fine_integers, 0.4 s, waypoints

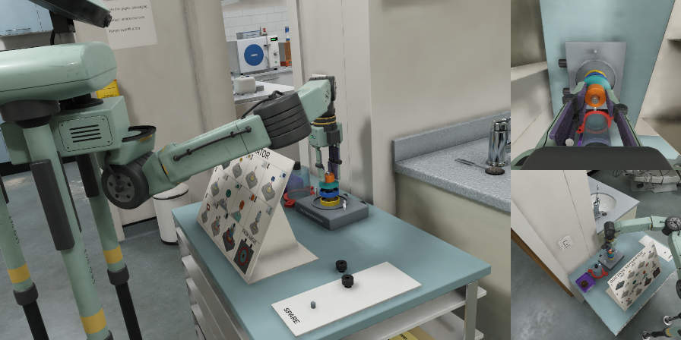R 732 177 131, 0 0 -100, -95 -30 0, 31. Base. Camera 370 -918 547, 13 94 -32, 98 -18 -12
73179,17658,13141,25336,-18558,-1,3100,0,0,0

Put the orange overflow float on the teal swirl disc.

73179,17658,13042,25255,-18667,-2,4520,-5,16,1
